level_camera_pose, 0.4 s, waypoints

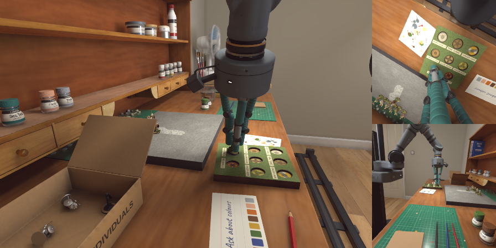R 106 196 448, 3 95 31, 81 16 -57, 13. Base. Camera 245, -1 32 95, 100 2 0
R526549362503595531581516443013 B500500500

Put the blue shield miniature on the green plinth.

R527550362508595530581512442009 B500499500
